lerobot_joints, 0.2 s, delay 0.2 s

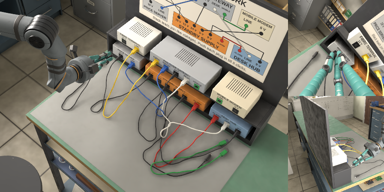R joints -11 74 84 100 91 84 -118, 628 -234 90, 94 4 -35, 35 2 94, 13. Torso joints 909. Base. Camera -145 -1014 1257, 49 36 -80, 63 -77 4
{"j1.pos": -10.7, "j2.pos": 74.3, "j3.pos": 84.2, "j4.pos": 99.8, "j5.pos": 90.6, "j6.pos": 84.4, "j7.pos": -118.3, "grip.pos": 10, "t1.pos": 908.7, "forward.pos": 0.0, "left.pos": 0.0, "turn_left.pos": 0.0}

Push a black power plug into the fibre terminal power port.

{"j1.pos": -11.1, "j2.pos": 75.5, "j3.pos": 71.3, "j4.pos": 107.6, "j5.pos": 91.9, "j6.pos": 82.1, "j7.pos": -112.4, "grip.pos": 0, "t1.pos": 908.4, "forward.pos": 0.0, "left.pos": 0.0, "turn_left.pos": 0.0}
